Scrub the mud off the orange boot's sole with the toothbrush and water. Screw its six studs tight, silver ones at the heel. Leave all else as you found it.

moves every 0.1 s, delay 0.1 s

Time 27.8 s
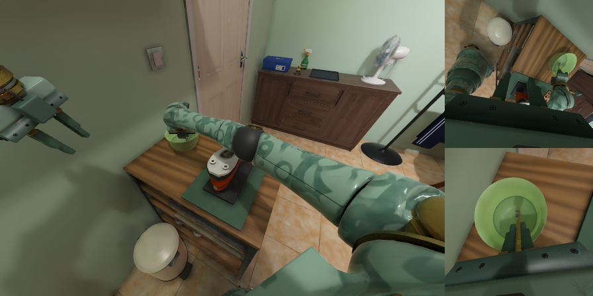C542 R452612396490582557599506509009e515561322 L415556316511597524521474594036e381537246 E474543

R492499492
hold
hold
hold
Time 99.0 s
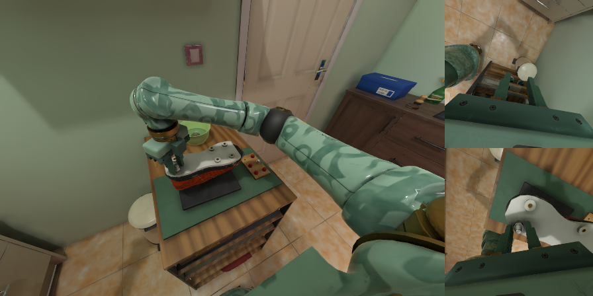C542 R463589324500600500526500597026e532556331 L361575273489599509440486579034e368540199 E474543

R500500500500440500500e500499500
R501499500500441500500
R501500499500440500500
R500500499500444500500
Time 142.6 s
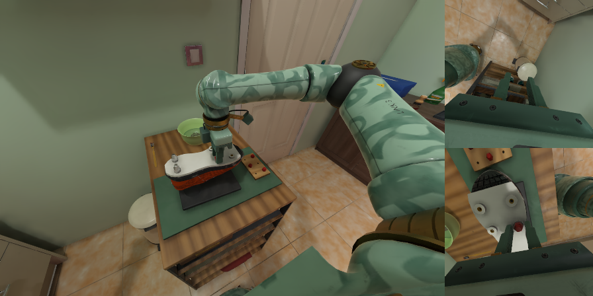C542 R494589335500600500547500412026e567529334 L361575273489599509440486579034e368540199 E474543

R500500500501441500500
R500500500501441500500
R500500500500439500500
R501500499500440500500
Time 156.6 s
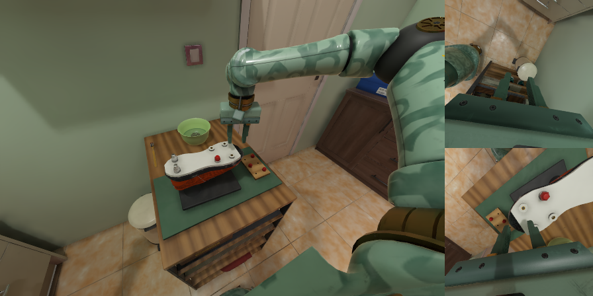C542 R512580349499600500402499482036e579513326 L361575273489599509440486579034e367540199 E474543

R540507530501444499500
R538517528501444499500
R530531523501444499500
R522541517501444500500
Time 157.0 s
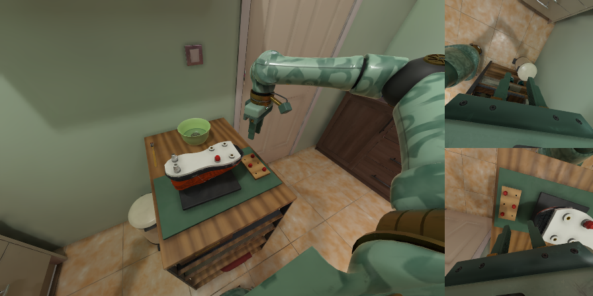C542 R530588363500600500457500410036e592528324 L361575273489599509440486579034e367540199 E474543

R513547511501445500500
R506550507501444500500e500524502
R500551502501443500500
R496547499501446500500
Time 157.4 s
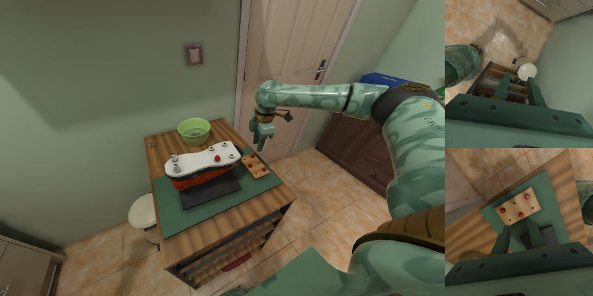C542 R534609366500600499537499407036e592539325 L361575273489599509440486579034e368540199 E474543

R494537497501456500500
R494526497501468500500
R496514498501483500500
hold
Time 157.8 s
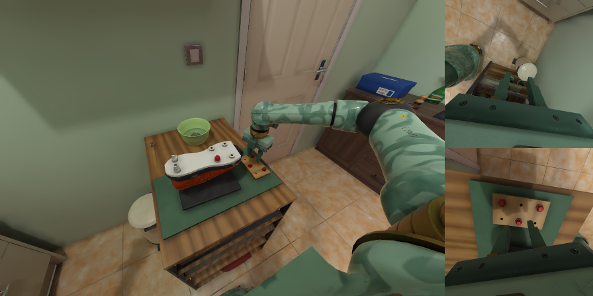C542 R532621365501600500576499436036e590546326 L361575273489599509440486579034e368540199 E474543

R499499499500499501500
hold
hold
R500500500
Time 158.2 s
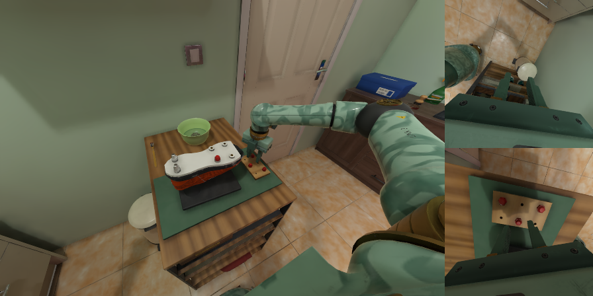C542 R532621365500600500577500436036e590546326 L361575273489599509440486579034e368540199 E474543

hold
hold
R497512498
R494524497500501500500
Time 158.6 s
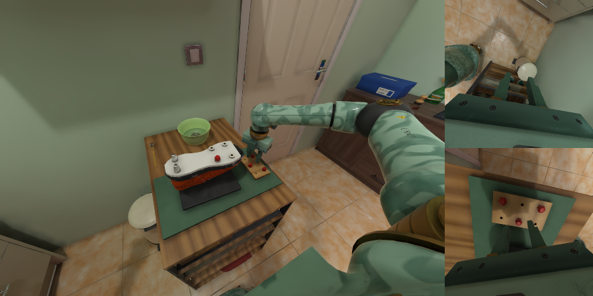C542 R532621365500600500577500436036e590546326 L361575273489599509440486579034e368540199 E474543

R496526497
R499520498
R500511499501500500500
hold
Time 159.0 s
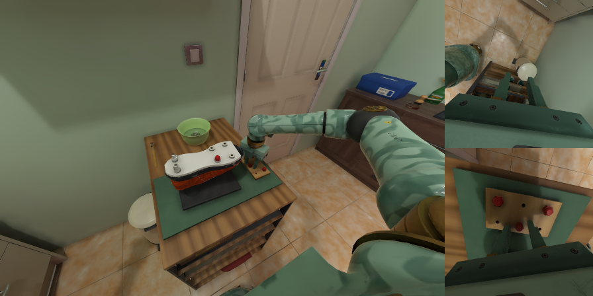C542 R530632364500600500576500436036e587551327 L361575273489599509440486579034e368540199 E474543

R500500500
hold
R500500500500500500464
hold
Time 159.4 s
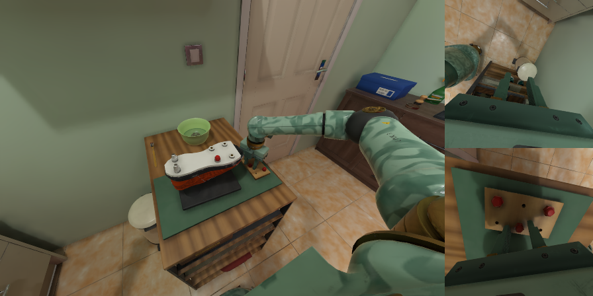C542 R530632364500600500576500436033e587551327 L361575273489599509440486579034e368540199 E474543

R500499499
hold
hold
hold
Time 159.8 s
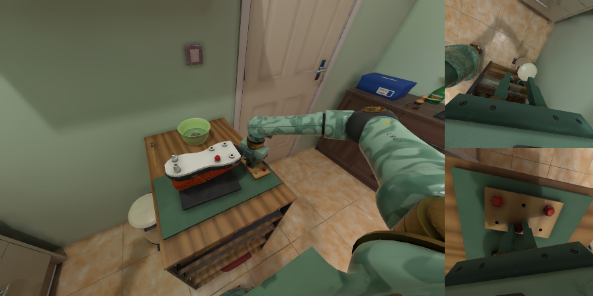C542 R530632364500600500576500436016e587551327 L361575273489599509440486579034e368540199 E474543

R500491500
R501481500
R504475501
R507473503e506486498
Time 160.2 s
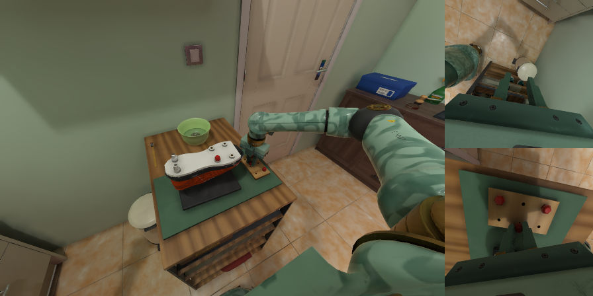C542 R531625364500600500576500436016e589548326 L361575273489599509440486579034e368540199 E474543

R510466506e508483497
R512460506500498500500e511483495
R510456504500486500500e510484495
R505454502500471499500
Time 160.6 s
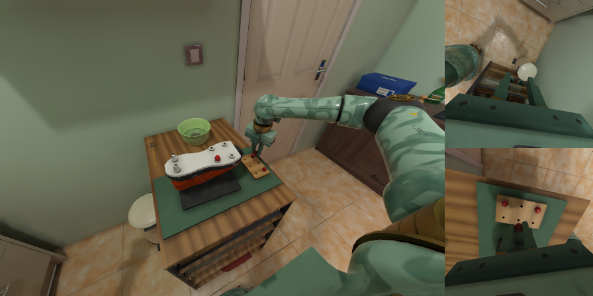C542 R535609367499600501582501442016e593541324 L361575273489599509440486579034e368540199 E474543

R500453500500458499500
R495453498500448499500
R487458494500444500500
R477463491500444500500
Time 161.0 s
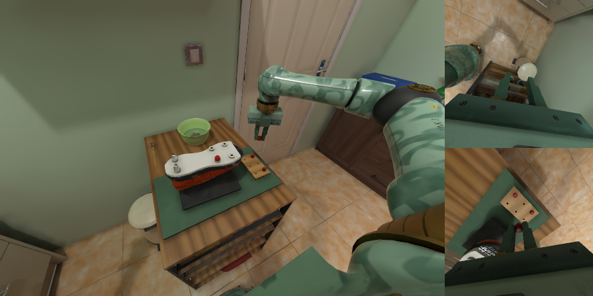C542 R533589366500600500599500511016e593536325 L361575273489599509440486579034e368540199 E474543

R468471487500443499500
R461481485500443499500
R457487483500443500500e471498513
R457490483500444500500e469498512
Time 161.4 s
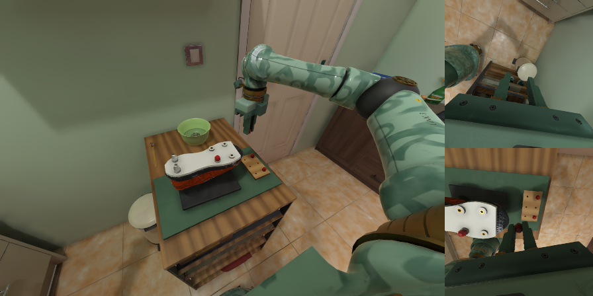C542 R517580360500600500557500582016e582534330 L361575273489599509440486579034e368540199 E474543

R457494483500444500500
R457498483500444500500
R459503484500444500500
R462506486500445501500e465522507
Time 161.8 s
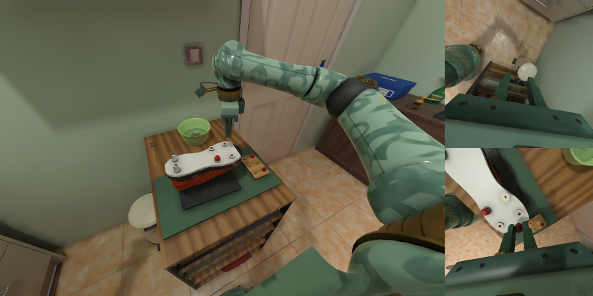C542 R498579353501600500476500597016e567538334 L361575273489599509440486579034e368540199 E474543

R471507489500455501500e469531504
R480507493500467500500e472537500
R490504497500483500500e484526498
hold
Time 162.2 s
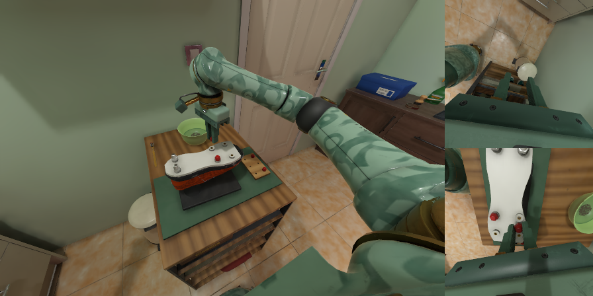C542 R489582349500600500432500573016e556550335 L361575273489599509440486579034e368540199 E474543

hold
hold
hold
R499507499
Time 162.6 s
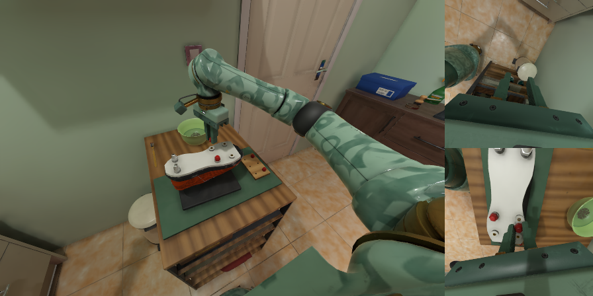C542 R489582349500600500432500573016e556551335 L361575273489599509440486579034e368540199 E474543

R499514498
R499514498
R499509499
R500507500
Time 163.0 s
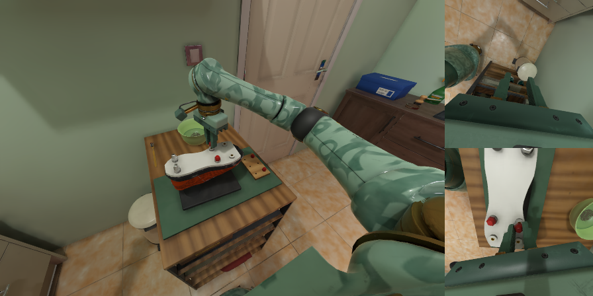C542 R488587349500600500432500573016e555555334 L361575273489599509440486579034e368540199 E474543

R500506500
R500503500
R500501499500504500500
R500500499500525500500
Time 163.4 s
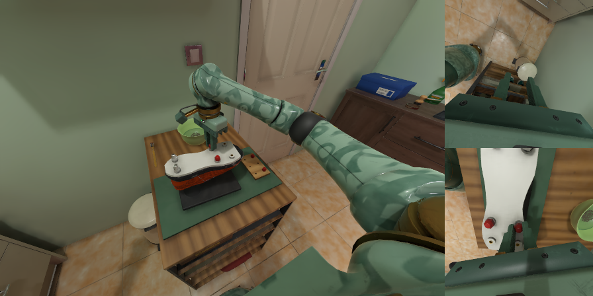C542 R488589349500600500432500573016e555557333 L361575273489599509440486579034e368540199 E474543

R500500499500547500500e505489502
R500499499500558500500
R500499499500560500500
R500499499500560501500
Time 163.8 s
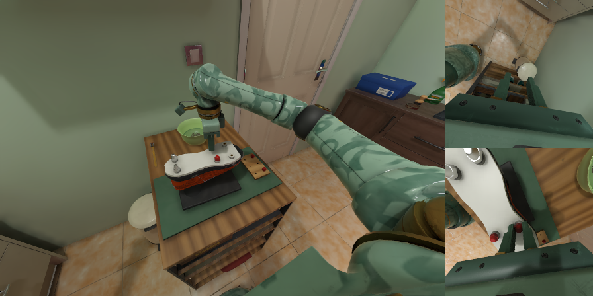C542 R488589349500600500505500600016e557551335 L361575273489599509440486579034e367540199 E474543

R500499499500561501500
R500499498500561500500
R500499498499560500500
R500499498499560500500
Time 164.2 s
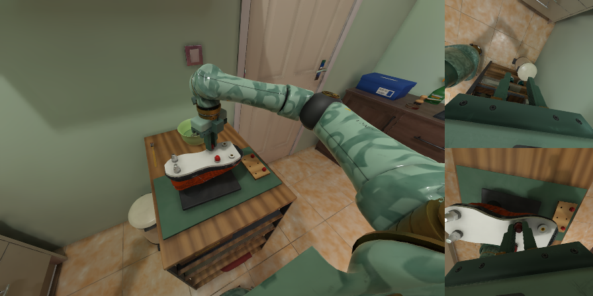C542 R488589349500600500582500558016e559543335 L361575273489599509440486579034e368540199 E474543

R500499498499560500500
R500499498499560500500
R500499498499560501500
R500499498499561501500
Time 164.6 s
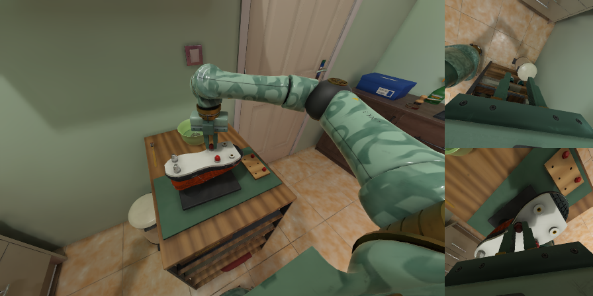C542 R488589349500600500599500484016e559538335 L361575273489599509440486579034e368540199 E474543

R499498498499561500500
R499498498499560500500
R499498498499560501500
R499498498499559500500
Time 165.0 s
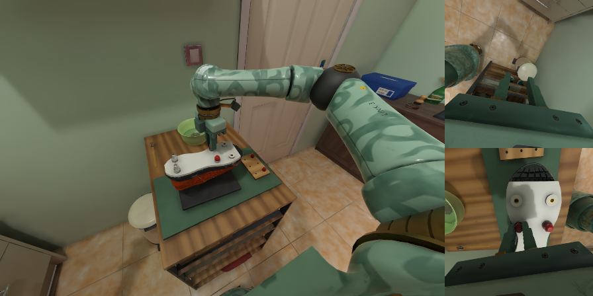C542 R488589349500600500538500407016e559529334 L361575273489599509440486579034e367540199 E474543

R499498498499559500500
R499498498500560501500
R499498498500560500500
R499498498499559500500
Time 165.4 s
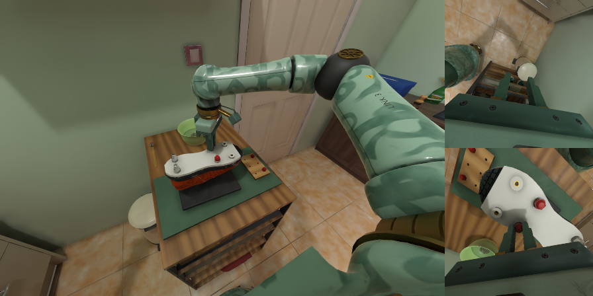C542 R488589349500600501461501408016e559524333 L361575273489599509440486579034e367540199 E474543

R499497498499560501500
R499497498499560501500
R499496498499559501500
R499495498500560501500
